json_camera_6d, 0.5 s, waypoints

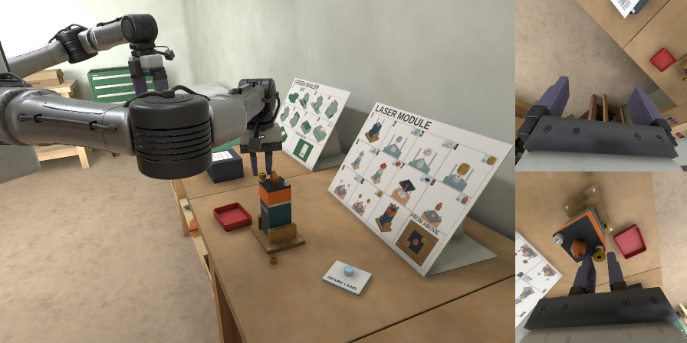R 10 -8 799, 6 91 40, -99 9 -5, 22. L -314 -236 988, 6 91 40, 77 21 -60, 94. Base. Camera 495, -6 -91 -40
{"right": {"position": [0.010, -0.008, 0.799], "rotation": [0.083, 0.398, -0.914, -0.995, 0.090, -0.052], "gripper": 0.022}, "left": {"position": [-0.314, -0.236, 0.988], "rotation": [0.631, -0.348, 0.694, 0.774, 0.214, -0.596], "gripper": 0.094}, "base": [0.000, 0.000, 0.000]}

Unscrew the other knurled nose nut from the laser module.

{"right": {"position": [0.008, -0.007, 0.799], "rotation": [0.291, 0.369, -0.883, -0.955, 0.172, -0.243], "gripper": 0.009}, "left": {"position": [-0.314, -0.236, 0.988], "rotation": [0.631, -0.348, 0.694, 0.774, 0.214, -0.596], "gripper": 0.094}, "base": [0.000, 0.000, 0.000]}
